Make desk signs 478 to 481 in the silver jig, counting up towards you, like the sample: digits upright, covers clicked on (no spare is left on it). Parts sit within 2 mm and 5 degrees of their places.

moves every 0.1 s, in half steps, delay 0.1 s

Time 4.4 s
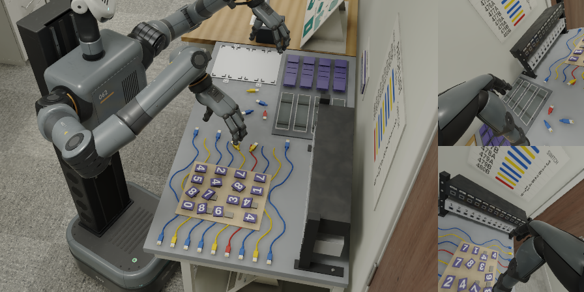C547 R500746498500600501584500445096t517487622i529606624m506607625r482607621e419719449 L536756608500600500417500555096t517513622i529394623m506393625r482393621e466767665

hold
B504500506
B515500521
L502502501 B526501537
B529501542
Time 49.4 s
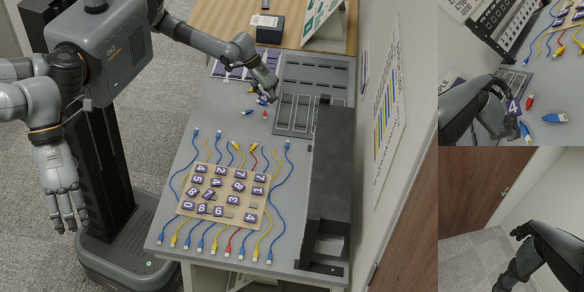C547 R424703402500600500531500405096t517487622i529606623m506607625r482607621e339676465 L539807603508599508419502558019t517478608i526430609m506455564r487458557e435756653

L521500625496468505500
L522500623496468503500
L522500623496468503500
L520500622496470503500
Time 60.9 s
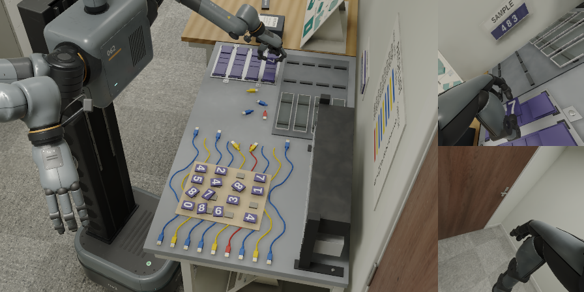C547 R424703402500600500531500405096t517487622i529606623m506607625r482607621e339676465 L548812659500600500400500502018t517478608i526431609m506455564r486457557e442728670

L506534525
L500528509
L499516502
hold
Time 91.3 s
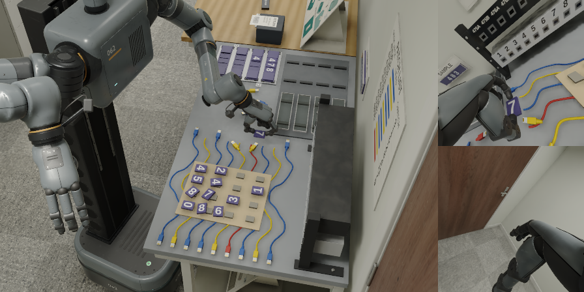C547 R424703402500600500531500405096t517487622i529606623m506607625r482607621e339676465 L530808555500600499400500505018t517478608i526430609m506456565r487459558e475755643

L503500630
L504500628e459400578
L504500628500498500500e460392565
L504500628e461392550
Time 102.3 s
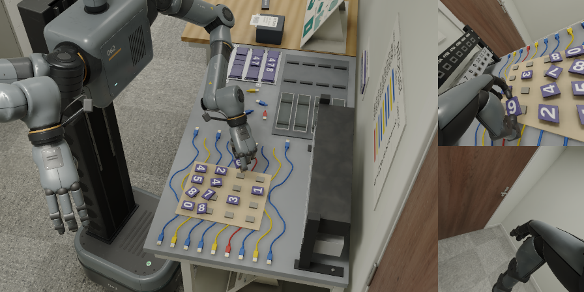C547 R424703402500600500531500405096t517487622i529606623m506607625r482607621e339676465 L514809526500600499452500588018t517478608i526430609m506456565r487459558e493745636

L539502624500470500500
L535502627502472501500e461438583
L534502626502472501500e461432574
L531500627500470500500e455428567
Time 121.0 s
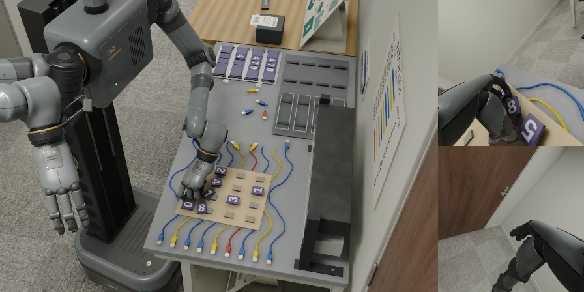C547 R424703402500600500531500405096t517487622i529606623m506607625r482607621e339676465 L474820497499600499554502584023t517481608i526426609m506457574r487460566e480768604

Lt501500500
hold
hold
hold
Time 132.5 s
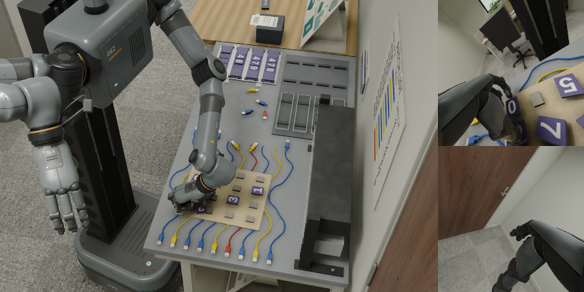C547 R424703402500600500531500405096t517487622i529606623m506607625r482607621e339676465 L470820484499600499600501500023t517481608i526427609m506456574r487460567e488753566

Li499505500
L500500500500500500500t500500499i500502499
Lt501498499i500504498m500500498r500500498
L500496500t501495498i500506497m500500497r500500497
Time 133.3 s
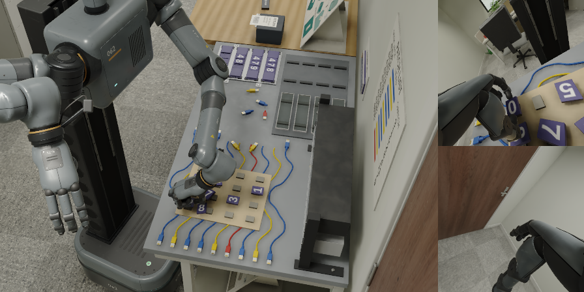C547 R424703402500600500531500405096t517487622i529606623m506607625r482607621e339676465 L471814487500600499600500500018t517479608i526431609m506456570r487460562e491754571

L524466591m500500497r500500497
L529476613
L531486623m500500497r500499497
L532494625
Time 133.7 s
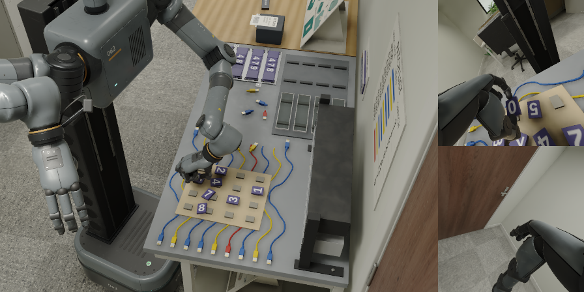C547 R424703402500600500531500405096t517487622i529606623m506607625r482607621e339676465 L476808507500600498600500500018t516478608i526430609m506456567r487460559e496755588

L532498625
L532500625502502501500m500499498r500499499
L531502627
L531502627
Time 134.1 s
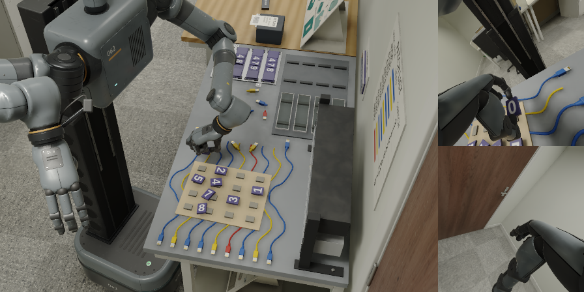C547 R424703402500600500531500405096t517487622i529606623m506607625r482607621e339676465 L484807538500600498600500500019t516478608i526430609m506455564r487458557e496752621

L534500626
L534500626
L531500627503502499500
L532500625
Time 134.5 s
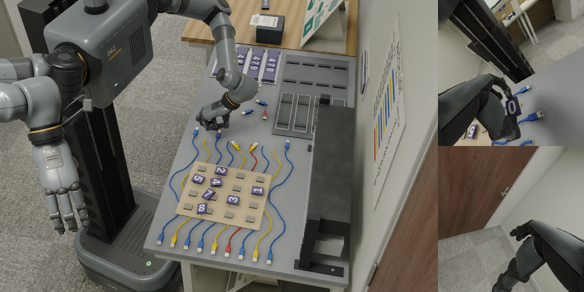C547 R424703402500600500531500405096t517487622i529606623m506607625r482607621e339676465 L491807566500600498600500499019t516478608i526430609m506455564r487458557e491739644

L532500625
L532500625
L533500624
L532500625502502501500
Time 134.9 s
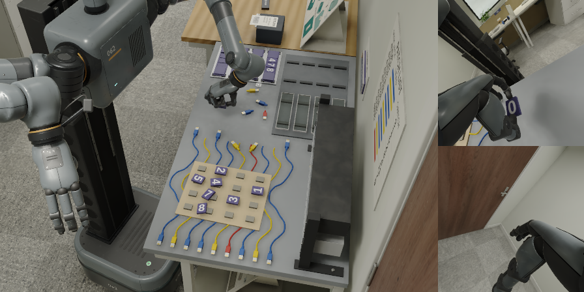C547 R424703402500600500531500405096t517487622i529606623m506607625r482607621e339676465 L498807593500600499600500499019t516478608i526430609m506455564r487458557e484722658

L530500625
L532498625
L533498624
L533500624
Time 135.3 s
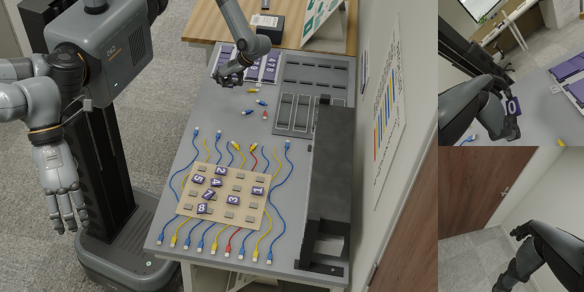C547 R424703402500600500531500405096t517487622i529606623m506607625r482607621e339676465 L504807617500600499600500499019t516478608i526430609m506455564r487458557e480708663

L531502623503502499500
L528504619
L527510608
L523518592
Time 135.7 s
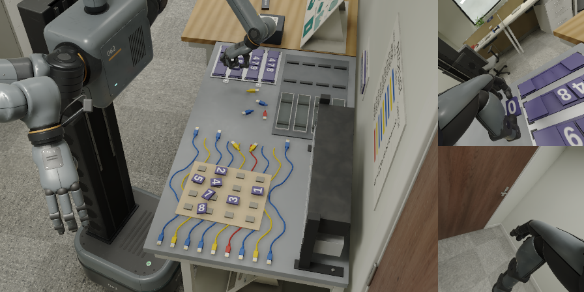C547 R424703402500600500531500405096t517487622i529606623m506607625r482607621e339676465 L511809647500600499600500498019t516478608i526430609m506455564r487458557e478699664

L517528572
L511534552e499532502
L506534529e504530500
L502528510
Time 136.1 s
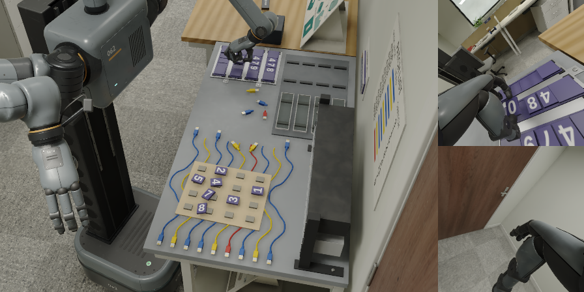C547 R424703402500600500531500405096t517487622i529606623m506607625r482607621e339676465 L514815659500600499600500498019t516478608i526430609m506455564r487458557e478706664

L500516500
hold
hold
hold
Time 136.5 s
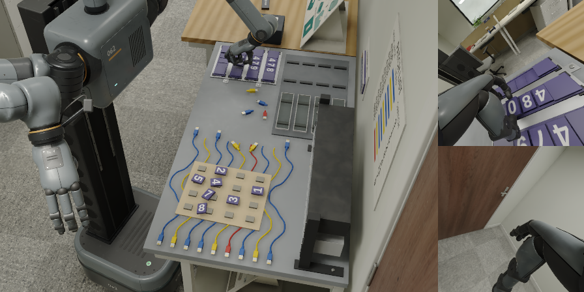C547 R424703402500600500531500405096t517487622i529606623m506607625r482607621e339676465 L514818659500600500600499498019t516478608i526430609m506455564r487458557e478708664

L496504500498500495500
L491510500493500490500
L491512500
L496512498
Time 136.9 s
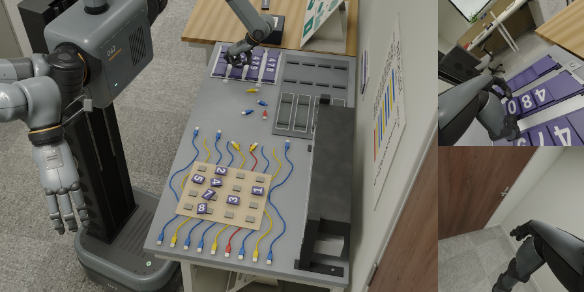C547 R424703402500600500531500405096t517487622i529606623m506607625r482607621e339676465 L513819659505600497600495498019t516478608i526430609m506455564r487458557e477706664

L498510499
L501506498
L500506500
L500506500
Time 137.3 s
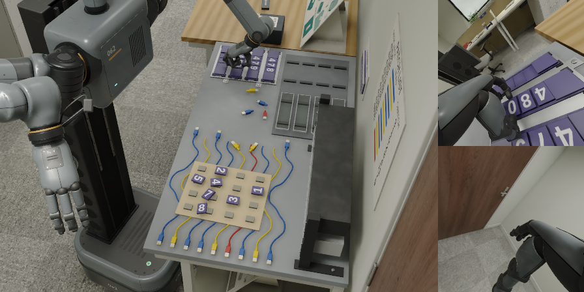C547 R424703402500600500531500405096t517487622i529606623m506607625r482607621e339676465 L513821659505600497600495498019t516478608i526430609m506455564r487458557e477708665

hold
hold
hold
hold
hold
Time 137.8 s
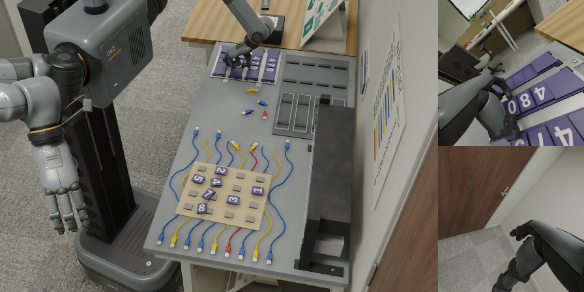C547 R424703402500600500531500405096t517487622i529606623m506607625r482607621e339676465 L513821659505600497600495498019t516478608i526430609m506455564r487458557e477708665

L500500500t501497499i500503499
L500498500t500499500i500501500
Lt500501500i500499500
L500496500t500502500i500498500
L500484496500496500500t500503500i500497500
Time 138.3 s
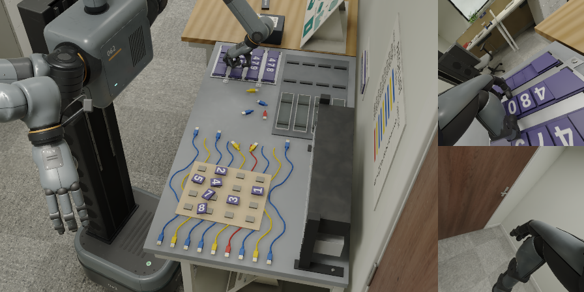C547 R424703402500600500531500405096t517487622i529606623m506607625r482607621e339676465 L513821658505600497600495498020t516479608i526429609m506455564r487458557e477708665

L502470486500490500500t500502500m500501502r500501502
L507462461500472500500m500500506r500501505
L510462432500454500500t501500500m500500506r500501505
L513470402500438500500m500500506r500501506
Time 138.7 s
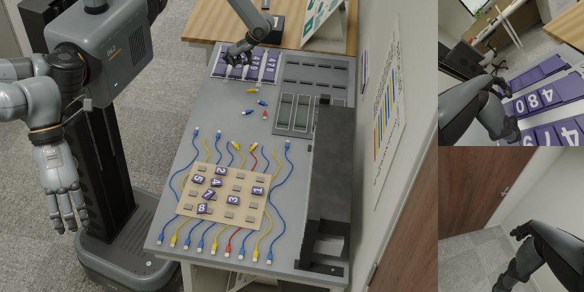C547 R424703402500600500531500405096t517487622i529606623m506607625r482607621e339676465 L514815652506600498599495514023t516481608i526427609m506456568r487459560e477701664

L514480385499426502500m500500505r500501505
L511488377497420501500m500501504
L509494374497418501500m500500503r500500502
L504498374497418501500
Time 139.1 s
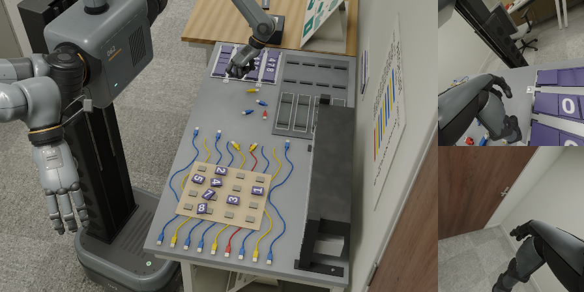C547 R424703402500600500531500405096t517487622i529606623m506607625r482607621e339676465 L516811631505600501581495558023t517481608i526427609m506456573r487460565e478700664

L502500373496420498500
L499502380496424498500
L496502386498428499500
L496500405496440498500e509498495
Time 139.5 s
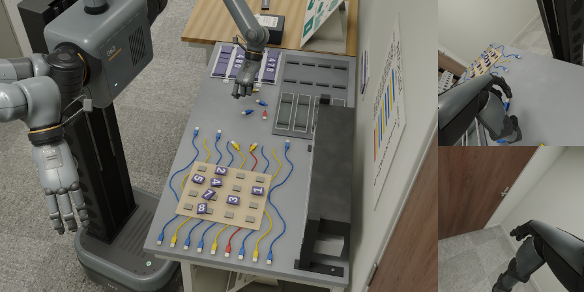C547 R424703402500600500531500405096t517487622i529606623m506607625r482607621e339676465 L517811601502600505527495596023t517481608i526427609m506456575r487460566e479700663

L495498431495456497500
L494500446496466498500
L492502447498468499500
Re500500500 L491500445498468499500e481552511
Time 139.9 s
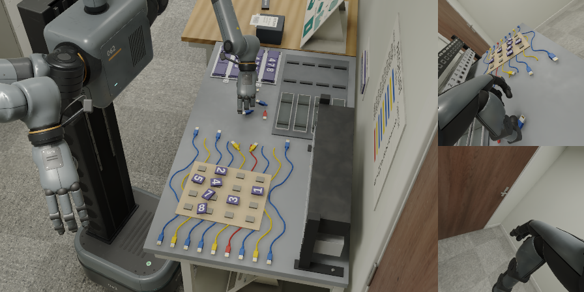C547 R424703402500600500531500405096t517487622i529606623m506607625r482607621e339676465 L516811587501600504497496600023t517481608i526427609m506456575r487460566e480701663

L484500435496464498500e453596520
L484502426497452496500e436632514
L487502423499446497500e442640492
L483502408499438497500e454646465
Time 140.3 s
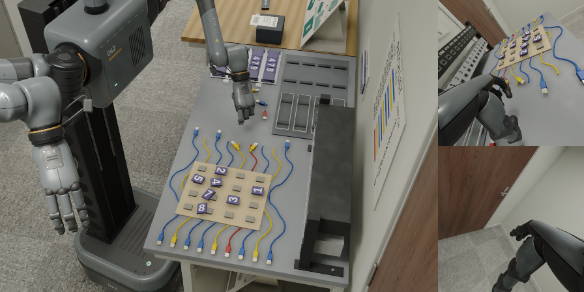C547 R424703402500600500531500405096t517487622i529606623m506607625r482607621e339676465 L512811571499600503463497593023t517481608i526427609m506456575r487460566e469727665

L476502391499428497500e467652434
L471500383497424496500e464658399
L466498380497422496500e456654369
L459498379499420497500e454636339
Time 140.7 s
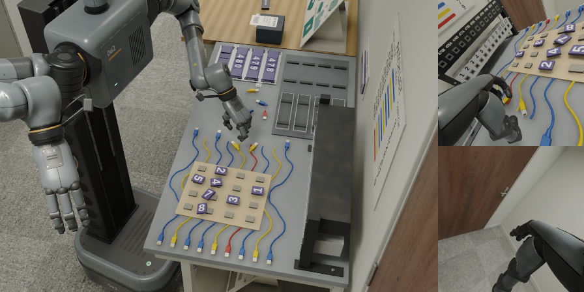C547 R424703402500600500531500405096t517487622i529606623m506607625r482607621e339676465 L507811548498600501421498561023t517481608i526427609m506456575r487460566e461761644

L455498379500422496500e456604325
L452500385500426496500e459570324
L455502397501432498500e475538340
L461506413501444498500e482516368
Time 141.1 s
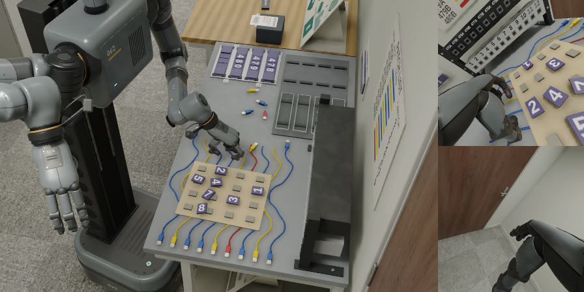C547 R424703402500600500531500405096t517487622i529606623m506607625r482607621e339676465 L499811526499600500401499513023t517481608i526427609m506456575r487460566e454776616

L468512432499456497500e480504396
L476520453498472499500
L485524475500486500500
L495520491500494500500
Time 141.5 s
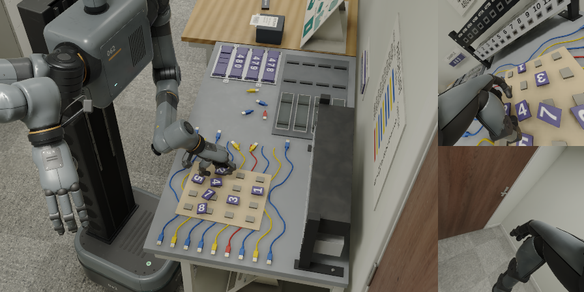C547 R424703402500600500531500405096t517487622i529606623m506607625r482607621e339676465 L492815510499600500403499478023t517481608i526427609m506456575r487460566e449777592

L499510497
hold
hold
hold
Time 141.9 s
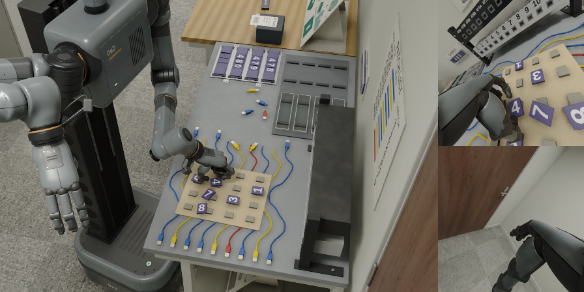C547 R424703402500600500531500405096t517487622i529606623m506607625r482607621e339676465 L492817509500600500403500476023t517481608i526427609m506456575r487460566e449777591

L502508501500502500500
L504514500
L504516502500502500500
L502512501
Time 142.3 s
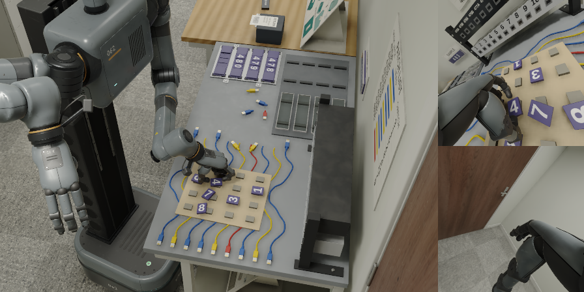C547 R424703402500600500531500405096t517487622i529606623m506607625r482607621e339676465 L492819509500600500403500477023t517481608i526427609m506456575r487460566e449777592

hold
hold
L500500500
hold
Lt500497500i500503500
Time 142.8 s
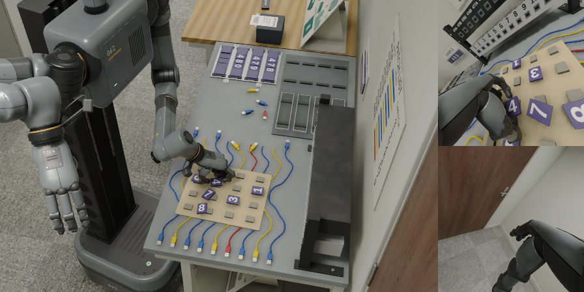C547 R424703402500600500531500405096t517487622i529606623m506607625r482607621e339676465 L492820509500600500403500477023t517481608i526427609m506456575r487460566e449777592

Lt500495500i500505500
L500502500i500505500
Lt500500499i500501499
Lt501498499i500503499m500500499r500500499
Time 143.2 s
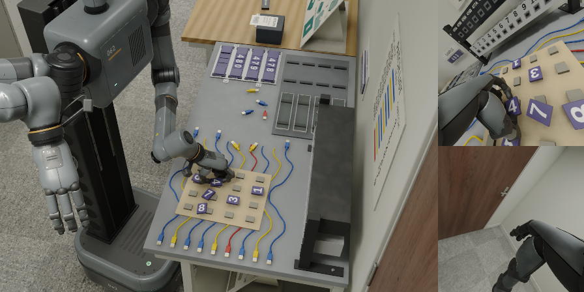C547 R424703402500600500531500405096t517487622i529606623m506607625r482607621e339676465 L492820509500600500403500477019t517479608i526430609m506456575r487460566e449777592

L500500500t501497499m500500497r500500497
L500496500t501496499i500504499
L502482501i500504499m500500497r500500497
L507466508t500496499m500500497r500500497
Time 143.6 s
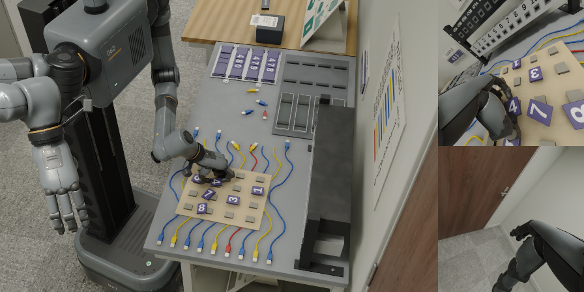C547 R424703402500600500531500405096t517487622i529606623m506607625r482607621e339676465 L493818509500600500403499477019t517478607i526430609m506456572r487460563e449777592

L521456530500502500500t500495499i500505498m500500497
L536456555e516502545
L550466581500504500500t501494499i500507498m500500497r500499498
L562476602
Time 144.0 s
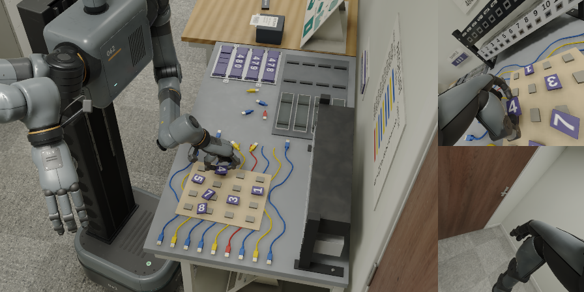C547 R424703402500600500531500405096t517487622i529606623m506607625r482607621e339676465 L500810521500600500402500479018t517478608i526430609m506456568r487459561e452778601

L563486611500504500500t501493498m500500497r500499497
L559492614501506498500e504482599
L554498616501506498500m500500497r500499498e500474604
L550500619502504501500e490468601
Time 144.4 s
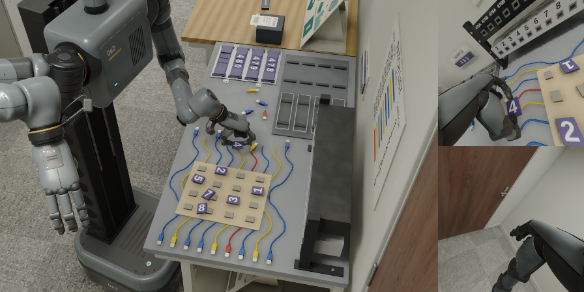C547 R424703402500600500531500405096t517487622i529606623m506607625r482607621e339676465 L513808546500600500401500483018t517478608i526431609m506456565r487458558e452774623

L542500622502504501500e480460599
L537498623501504498500e472450597
L531498627501504498500e464440596
L525500626501504498500e460434590
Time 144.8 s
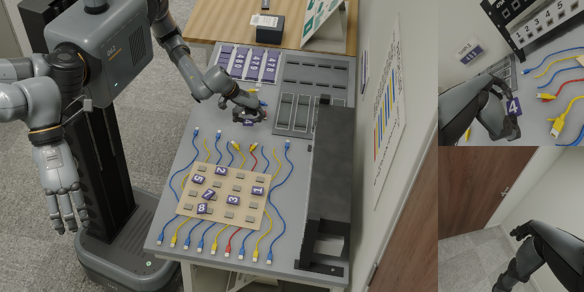C547 R424703402500600500531500405096t517487622i529606623m506607625r482607621e339676465 L522807573500600500401500487018t517478608i526430609m506456563r487458557e446763645

L517500628501504498500
L512500629500504500500
L506500629500504500500
L498500632503506499500
